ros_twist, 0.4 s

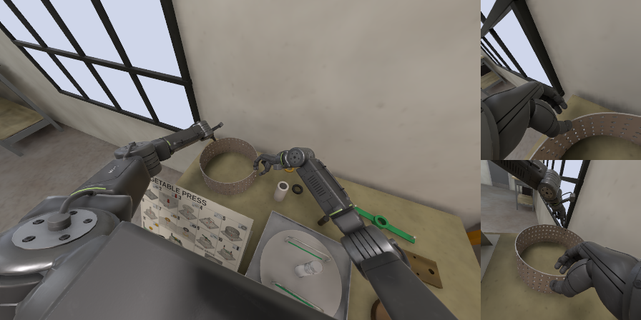R 516 95 193, -31 30 -90, 65 76 3, 20, tips 13 24 104, 20 56 105, 5 56 105, -8 34 56, -17 33 50. L 670 399 143, 31 -20 -93, -55 -84 0, 20, tips 13 -23 104, 20 -56 105, 5 -56 105, -8 -34 56, -18 -33 50. Base. Head 21 52. Camera 126 29 758, 58 22 -78, 36 -93 0

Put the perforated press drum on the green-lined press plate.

right_twist: {linear: {x: -0.014, y: 0.087, z: -0.092}, angular: {x: -0.09, y: -0.03, z: 0.20}}
right_gripper: {position: 0.020}
right_thumb: {thumb_x: 0.000, thumb_y: 0.000, thumb_z: 0.000}
right_index: {index_x: 0.000, index_y: 0.000, index_z: 0.000}
right_middle: {middle_x: 0.000, middle_y: 0.000, middle_z: 0.000}
right_ring: {ring_x: 0.000, ring_y: 0.000, ring_z: 0.000}
right_little: {little_x: 0.000, little_y: 0.000, little_z: 0.000}
left_twist: {linear: {x: 0.000, y: 0.000, z: 0.000}, angular: {x: 0.00, y: 0.00, z: 0.00}}
left_gripper: {position: 0.020}
left_thumb: {thumb_x: 0.000, thumb_y: 0.000, thumb_z: 0.000}
left_index: {index_x: 0.000, index_y: 0.000, index_z: 0.000}
left_middle: {middle_x: 0.000, middle_y: 0.000, middle_z: 0.000}
left_ring: {ring_x: 0.000, ring_y: 0.000, ring_z: 0.000}
left_little: {little_x: 0.000, little_y: 0.000, little_z: 0.000}
cmd_vel: {linear: {x: 0.000, y: 0.000}, angular: {z: 0.000}}
head: {pan: 0.00, tilt: 0.00}
